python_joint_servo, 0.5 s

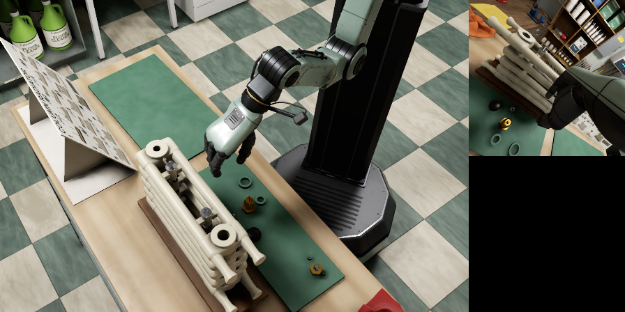R joints 17 13 114 -12 -89 9, 598 -193 203, -1 -8 -100, 86 -52 3, 28, tips 19 23 149, 19 89 150, 8 52 90, -14 49 80. Torso joints 792. Base. Camera 1227 77 1126, -56 -23 -79, -38 93 0
arm.servo_j([0.305, 0.221, 1.982, -0.208, -1.547, 0.150])
arm.gripper.move(0.028)
arm.move_thumb(0.019, 0.023, 0.149)
arm.move_index(0.019, 0.089, 0.150)
arm.move_middle(0.008, 0.052, 0.090)
arm.move_ring(-0.014, 0.049, 0.080)
torso.move(0.792)
base.move(0.000, 0.000, 0.000)

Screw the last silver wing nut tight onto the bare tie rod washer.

arm.servo_j([0.360, 0.167, 1.859, 0.043, -1.342, -0.215])
arm.move_middle(0.008, 0.052, 0.089)
arm.move_ring(-0.014, 0.049, 0.079)
